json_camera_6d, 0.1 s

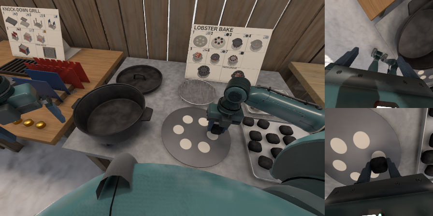R 219 85 552, 0 66 75, 98 14 -12, 43. L -348 54 376, 0 65 76, 85 -39 34, 110. Base. Camera 526, 0 -66 -75
{"right": {"position": [0.219, 0.085, 0.552], "rotation": [0.182, -0.736, 0.652, 0.983, 0.136, -0.120], "gripper": 0.043}, "left": {"position": [-0.348, 0.054, 0.376], "rotation": [-0.519, -0.648, 0.558, 0.855, -0.395, 0.337], "gripper": 0.110}, "base": [0.000, 0.000, 0.000]}

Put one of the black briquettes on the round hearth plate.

{"right": {"position": [0.218, 0.096, 0.566], "rotation": [0.181, -0.735, 0.653, 0.983, 0.136, -0.120], "gripper": 0.033}, "left": {"position": [-0.348, 0.054, 0.376], "rotation": [-0.519, -0.648, 0.558, 0.855, -0.395, 0.337], "gripper": 0.110}, "base": [0.000, 0.000, 0.000]}
